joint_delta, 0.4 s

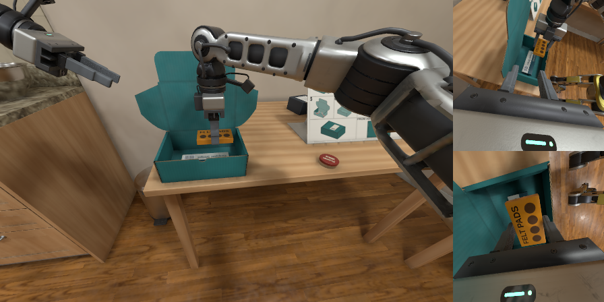R joints 108 10 -95 66 -72 95 -32, 505 -23 903, 0 1 -100, -100 2 0, 55. L joints 96 42 -58 56 125 -97 -53, 543 215 1047, 8 -81 -58, -99 -11 3, 41. Torso joints 231. Base. Head -7 36. Camera 127 -11 1119, 80 -10 -59, -12 -99 0

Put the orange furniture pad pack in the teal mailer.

R432486469466457441472497 B500500500 E501500
